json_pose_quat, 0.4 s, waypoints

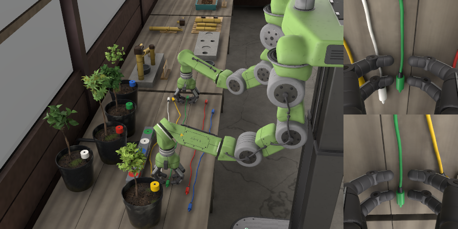R 481 -443 817, 0 0 -100, 100 0 0, 20, tips 18 -17 131, 18 18 131, -18 18 131, -18 -18 131. L 481 149 817, 0 0 -100, -100 0 0, 20, tips 18 18 130, 18 -18 130, -18 -18 130, -18 18 130. Base. Camera 237 1350 1969, 15 -81 -56, -99 -15 -4
{"right": {"position": [0.481, -0.443, 0.817], "rotation": [0.003, 0.708, 0.706, 0.000], "gripper": 0.020, "thumb": [0.018, -0.017, 0.131], "index": [0.018, 0.018, 0.131], "middle": [-0.018, 0.018, 0.131], "ring": [-0.018, -0.018, 0.131]}, "left": {"position": [0.481, 0.149, 0.817], "rotation": [0.001, -0.706, 0.708, 0.000], "gripper": 0.020, "thumb": [0.018, 0.018, 0.130], "index": [0.018, -0.018, 0.130], "middle": [-0.018, -0.018, 0.130], "ring": [-0.018, 0.018, 0.130]}, "base": [0.000, 0.000, 0.000]}

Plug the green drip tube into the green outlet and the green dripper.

{"right": {"position": [0.480, -0.441, 0.814], "rotation": [0.002, 0.710, 0.705, 0.000], "gripper": 0.010, "thumb": [0.018, -0.014, 0.131], "index": [0.018, 0.012, 0.130], "middle": [-0.018, 0.011, 0.130], "ring": [-0.018, -0.012, 0.130]}, "left": {"position": [0.481, 0.149, 0.816], "rotation": [0.000, -0.708, 0.706, 0.001], "gripper": 0.009, "thumb": [0.018, 0.013, 0.130], "index": [0.018, -0.010, 0.130], "middle": [-0.018, -0.013, 0.130], "ring": [-0.018, 0.011, 0.130]}}
